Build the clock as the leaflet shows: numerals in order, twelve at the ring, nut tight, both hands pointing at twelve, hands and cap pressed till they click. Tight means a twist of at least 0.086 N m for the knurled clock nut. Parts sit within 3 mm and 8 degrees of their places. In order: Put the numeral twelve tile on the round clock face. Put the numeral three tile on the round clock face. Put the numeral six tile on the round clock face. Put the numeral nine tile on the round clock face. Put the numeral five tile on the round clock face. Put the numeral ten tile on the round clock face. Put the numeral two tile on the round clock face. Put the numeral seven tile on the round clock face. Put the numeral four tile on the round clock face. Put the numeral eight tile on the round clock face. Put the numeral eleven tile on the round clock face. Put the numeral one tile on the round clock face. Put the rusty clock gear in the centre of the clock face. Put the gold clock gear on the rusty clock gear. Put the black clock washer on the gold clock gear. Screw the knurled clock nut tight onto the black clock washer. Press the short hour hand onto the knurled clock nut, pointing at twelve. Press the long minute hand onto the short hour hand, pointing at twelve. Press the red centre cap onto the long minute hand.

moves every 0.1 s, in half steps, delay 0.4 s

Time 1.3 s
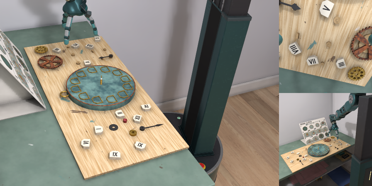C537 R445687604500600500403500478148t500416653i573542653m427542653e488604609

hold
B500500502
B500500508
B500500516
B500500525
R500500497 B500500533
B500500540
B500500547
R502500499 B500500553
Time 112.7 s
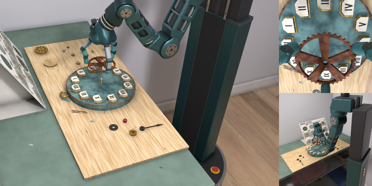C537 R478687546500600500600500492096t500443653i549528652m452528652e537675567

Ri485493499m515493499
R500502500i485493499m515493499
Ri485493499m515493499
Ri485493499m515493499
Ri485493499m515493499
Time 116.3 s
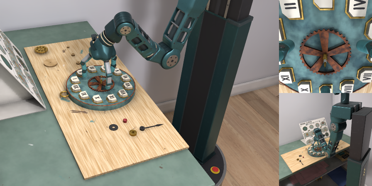C537 R478698546500600500600500492113t500435653i556532652m444532652e538685568

R499498502t500502500i499499500
R493490505500502500500t500507500i494497500m505497500
R482484513500506500500t500512500i489494500m510494500
R459484535500514500500i489494500m510494500
R435488556500520500500t500506500i489494500m510494500
R415496573500524500500t500503500i495497500m510494500
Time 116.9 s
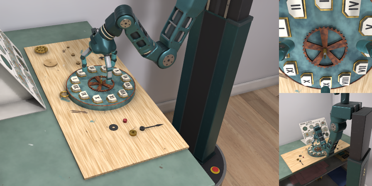C537 R478694546500600500600500492111t500436653i555532652m444532652e535684566

R403502583500526500500t500504500i496498500m504497500
R399508587500524500500t500504500i496498500m504497500
R399512587501522503500t500505500
R399518587501520503500t500505500
R399520587501518503500t500501500
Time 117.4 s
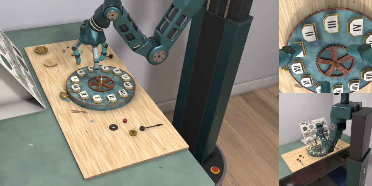C537 R463691559501600500597499476081t500449653i541524652m459524652e523679570

R399522585501516503500t500504499i494496499m507496499
R399524585501514503500t500502500i499500500m501500500
R399528585501514503500t500505499i496498499m504498499
R403530583501512503500t500500501i503501500m497502500
R416530571501510503500t500499500
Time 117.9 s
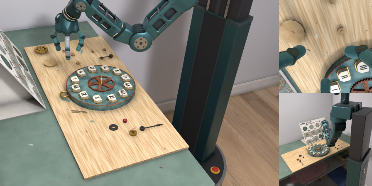C537 R439695579501600500592499460072t500455653i538522652m462522653e511672578

R430528556500508504500i503502501
R450526540
R473526522503502504500
R487520507
R496510500
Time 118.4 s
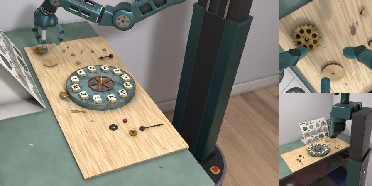C537 R413703602502600499586498449069t500457653i537521652m463521652e491650589

hold
hold
hold
R499514497t500505500i496497500m504498500
R499526497
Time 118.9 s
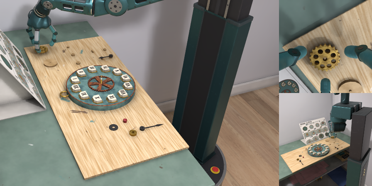C537 R408707607500600500585500448071t500456652i538522653m462522652e488644591

R499522497t500505500i496497500m504498500
Rt500505500i495497500m504498500
Rt500505500m504498500
Rt500505500i495497500m504498500
Rt500499500i499500500m504498500
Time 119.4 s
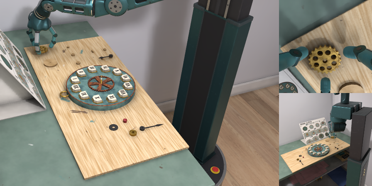C537 R408711606500600500585500448063t500461652i535520653m465520652e487643590

R500498500t500502499i498499499m501499500
R500492500t500506499i493496498m505497499
R501484498t500510497i489493496m509495497
R515474488t500510497i488493496m511494496
R529468474498498499500
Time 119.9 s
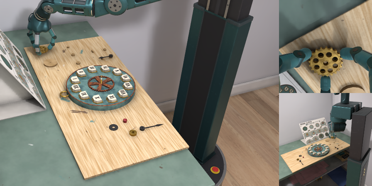C537 R407711606500600500585500448056t500464653i532518653m469518652e487642590

R549466458498494499500
R565464444500492500500m510494497
R581468431500490500500
R589468424501490498500
R593470420499488497500
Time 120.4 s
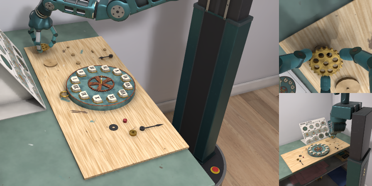C537 R411705603500600500586500448052t500466652i530517652m470517652e494654588

R595474416499486497500
R597476417499484497500
R597478417499484497500
R597480417499482497500
R598482416499480497500
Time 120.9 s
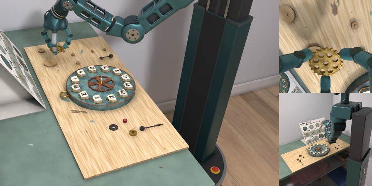C537 R430698587499600500590501456052t500466652i530517652m470517652e506668581

R598486416499478497500
R596490415499474497500
R591498421500474496500
R578510432501476498500
R558520449501482498500
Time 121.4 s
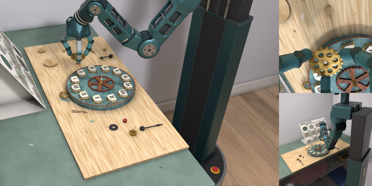C537 R455692565499600500595501470052t500466652i530517652m470517652e521678572

R532524474499490497500
R510520489
R501512498
hold
hold
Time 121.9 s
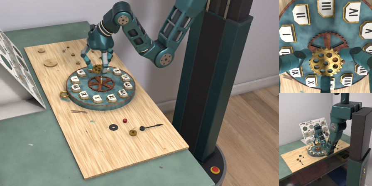C537 R478693546499600501600501491052t500466652i530517652m470517652e535684567

hold
R500504500
R498510499
R498516499
R500520500
R502524501
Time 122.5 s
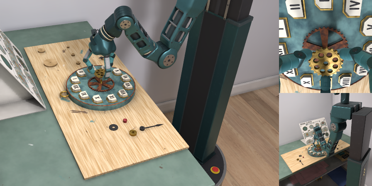C537 R478695546500600500600500492052t500466652i530517652m470517652e536684567

R502524501
R500524500
R500522500
R500518500
R500512500
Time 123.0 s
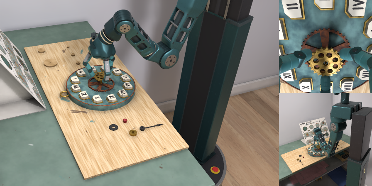C537 R478700546500600500600500492052t500466652i530517652m470517652e540686569

R500506500
hold
hold
Rt500504499i495497499m505497499
R500498500t500501500i500500501m501500500
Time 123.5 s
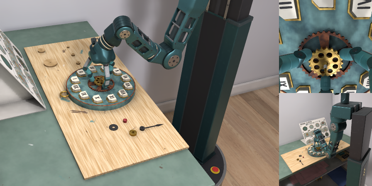C537 R478705546500600500600500492052t500466652i530517652m470517652e542686570

Rt500499500i501501500m499500500
Rt500499500i501501500m499501500
Rt500498500i501501500m498501500
Rt500497500i502501500m498501500
R500494500t500495500i503502500m496502500
R500484500m497501500
R498456499i502501500
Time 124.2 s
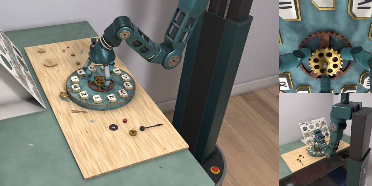C537 R478705546500600500600500492056t500464652i532518653m468518652e542686570

R500434500
R500450500
hold
hold
hold
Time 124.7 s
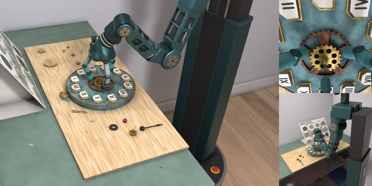C537 R478701546500600500600500492065t500459652i535520653m465520652e539686569

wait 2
Rt500494502i506503502m494503502
Rt500480503i518510503m482510503
Rt500470502i529517501m471517501
Rt500468499i530517498m470517498
Ri521512497m480512497
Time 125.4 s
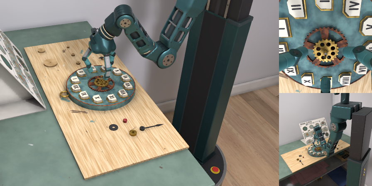C537 R478694546500600500600500492066t500459653i535520653m464521652e535684567

Rt500486497
hold
hold
R502494496t500507500i497498500m502499500
R504490493499498502500t500514500i492496500m507496500
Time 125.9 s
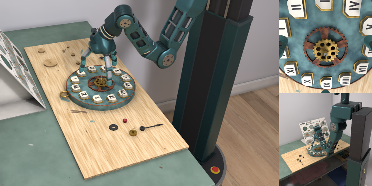C537 R478694546500600500600500492143t500421654i570540654m430540654e535684567

R502488492i490494500m510494500
R502490492499496502500t500508499i492495499m509495499
R504490484499494502500t500505499i492495499m509495499
R508492472499492502500t500505500i491495500m509495500
R509494464499490502500t500505500i490494500m510494500
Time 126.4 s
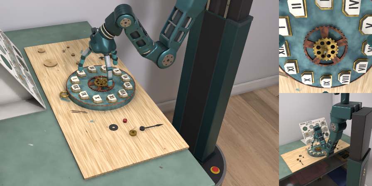C537 R478693545500600500600500492137t500425653i567539653m433539653e535684566

R511496461500490500500t500507500i490494500m511494500
R513498457500488500500t500508500i490495500m510494500
R514500455500488500500t500508500i490494500m510494500
R513504453500486500500t500508500i490494499m510494497
R513506448501486498500t500508500i490494494m510494492
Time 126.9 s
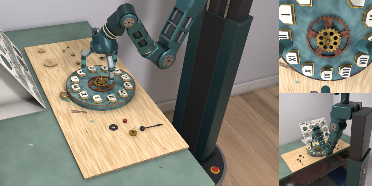C537 R480691540498600499600502498111t500434652i554531653m446531653e535683564

R514508447501486498500t500508500i490494489m510494488
R514508447501486498500t500510499i489494486m511494488
R516512447499486497500t500512493i491495490m504498493
R516514447498488499500t500512490i497498495m503498496
R515516449500488500500t500512486i498499498m502499498
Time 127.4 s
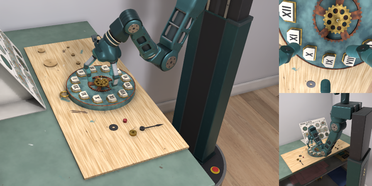C537 R483692526499600500599501511073t500448652i536521649m465520647e536682557

R515516449500488500500t500509493i498499499m501500500
R515518449498488499500t500502502i495497498m503498498
R515522449498488499500t500497502i499500500m501499500
R514524451500490500500t500501497
R513524453499490502500t500503495
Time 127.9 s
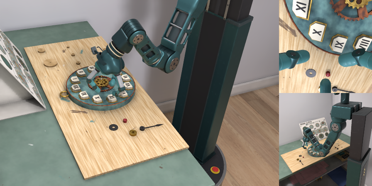C537 R487695514500600500598500521048t500465641i527515637m473516637e538681554

R511524456499490502500t500501498i498499499m502499499
R510526463498492499500t500500499i501500500m501500500
R510528467498494499500t500501499
R508530472498494499500
R507530477m499500500
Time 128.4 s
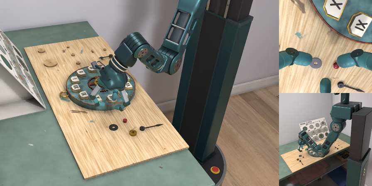C537 R491701499500600500595500532042t500469637i525514636m474515637e540680549

R506526480499496502500
R504520488
R502514496
R500512500
R500510500
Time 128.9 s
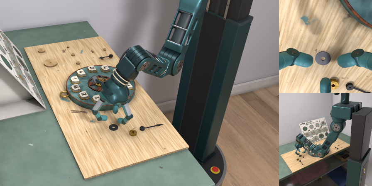C537 R493709492501600500593499537042t500470636i525515636m475514636e542680548

R500506500
hold
hold
R500516500t500503500i498499500m502499500
R500530500t500505500i496498500m504498500
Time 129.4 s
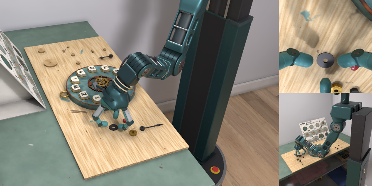C537 R494712491500600500593500538042t500470636i525515636m475515636e542681549

R502524501t500505500m504498500
R500508500t500504500i496498500m504498500
Rt500503500i496498500m504498500
Ri496498500m504498500
Rt500503500i496498500m504498500
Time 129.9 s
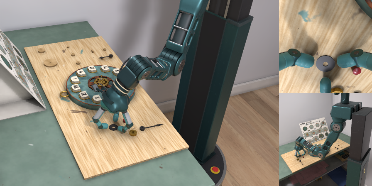C537 R494716491500600500593500538038t500473636i524514636m476514636e543681550

Rt500503500i496498500m504498500
R500498500t500504500i496498500m504498500
R500496500t500500499i499499499m501499499
R500490500t500502498i496498497m504498497
R500480500m505497496
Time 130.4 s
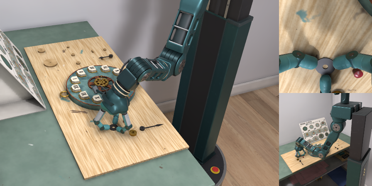C537 R494716491500600500593500538025t500478636i518510636m482510636e543681550

R498460504
R495438513500502500500
R488422541501508498500m504497497
R479418570501514498500
R474430594500520500500
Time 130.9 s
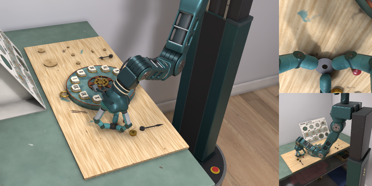C537 R494713491500600500593500538025t500478636i517510636m482510637e542681549

R468446610500524500500
R466466618503528499500
R464478621503530499500
R466494622503530499500
R468504619503532499500
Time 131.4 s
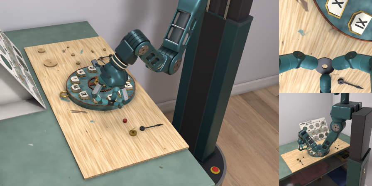C537 R490696504500600499596501529025t500478636i517510636m482510636e538680550

R472518602503530499500
R476528580503524499500
R488530545502514501500
R495526518
R499516502
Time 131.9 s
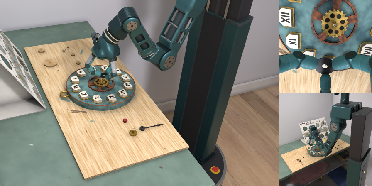C537 R480691537500600499600500500025t500478636i517510636m482510636e535683564

hold
hold
hold
R502504501
R502510501
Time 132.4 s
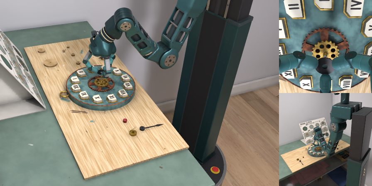C537 R478697546500600500600500492025t500478636i517510636m482510636e538685568

R502518501
R502522501
R500524500
R500526500
R500526500
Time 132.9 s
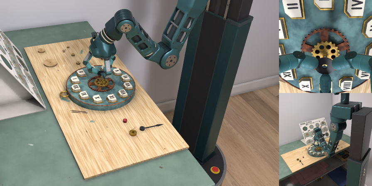C537 R478699546500600500600500492025t500478636i517510636m482510636e538685568

R500524500
R500520500
R500514500
hold
R500502500
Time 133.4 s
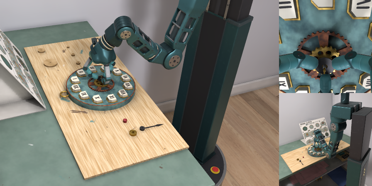C537 R478705546500600500600500492025t500478636i517510636m482510636e542687570

hold
hold
R500500500t500501499i498499499m502498499
R500498500t500500501i499500500m501500500
Rt500499500i501501500m499501500
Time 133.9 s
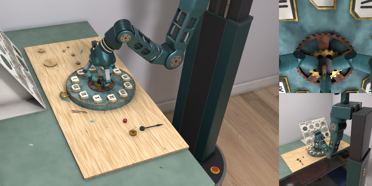C537 R478708546500600500600500492025t500478636i517510636m482510636e544687571

Rt500498500i502501500m498501500
Rt500497500i503502500m497502500
R500498500t500496500i504503500m496502500
R500494500
R500488500m498501500
R500478500
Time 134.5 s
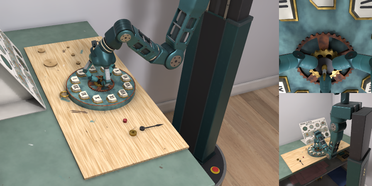C537 R478708546500600500600500492027t500477637i518511636m482511636e544687571

R501468498
R507450486501494498500
R517438466501486498500
R536456431500472500500
R554486400500460500500
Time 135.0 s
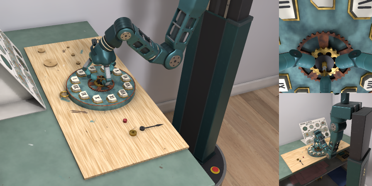C537 R478705546499600500600501492035t500473637i522513636m478513636e542687570

R562508384500454500500
R563518382498454499500
R562526384499454497500
R562532385498456499500
R559538386498458499500
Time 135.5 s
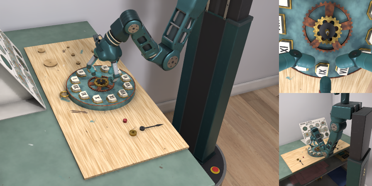C537 R485695533499600501599501510036t500473637i522513636m478513636e539684563

R557542390498462499500
R553544401498468499500
R544546419498474499500
R526540450496484498500
R509530478
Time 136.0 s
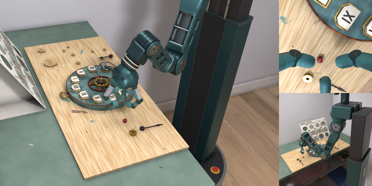C537 R503703500500600501586500552036t500473637i522513636m478513636e547683553

R501516494
R500506500
hold
hold
R498516499t500504500i498499500m502499500
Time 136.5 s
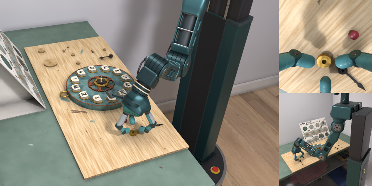C537 R511712485500600501576499565036t500473637i522513636m478513636e549683550

R499530497t500506500i496498500m504498500
R501524498t500506500i496498500m504498500
Rt500504500i496498500m504497500
R500502500t500503500i496498500m504498500
Rt500503500i496498500m504497500
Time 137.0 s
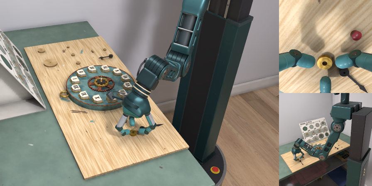C537 R511715485500600500576500565033t500476637i522512636m479512636e549683551

Rt500499500i499500500m501500500
Rt500500499i497498498m503498498
R500500500t500502498i496498497m504497497
R500498500
R500496500t500503499i496497498
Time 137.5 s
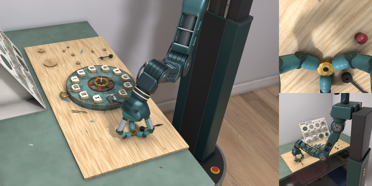C537 R511716484500600500576500565023t500481637i517510637m483510637e549683552

hold
hold
hold
R498496499
R498490499e501490498
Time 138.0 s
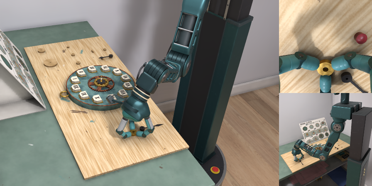C537 R511716485500600500576500565021t500481636i517510636m484509636e549683551

R500480500e500480500
R502470501e502468501
R502460501e500460500
R500450500e499456497
R500444500e498456495
